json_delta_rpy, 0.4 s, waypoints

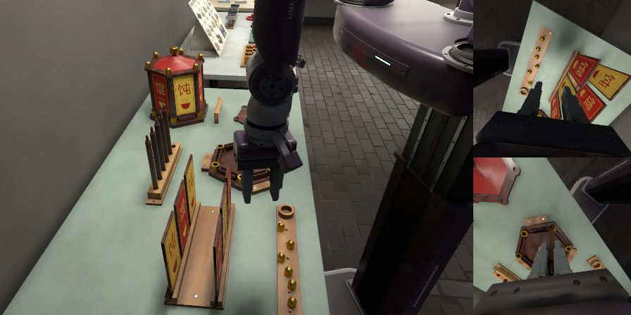R 227 -250 164, 1 0 -100, -69 72 0, 13. L 375 140 230, 1 0 -100, 100 -4 1, 40. Base. Camera 510 582 646, -16 -79 -59, -98 19 1

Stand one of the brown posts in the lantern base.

{"right": {"position": {"x": 0.3, "y": 0.6, "z": -8.2}, "rotation": {"roll": -0.1, "pitch": -0.3, "yaw": -0.1}, "grip": 0.00}, "left": {"position": {"x": 0.0, "y": 0.2, "z": 0.0}}, "base": {"forward": 0.1, "left": 0.2, "turn_left": 0.0}}
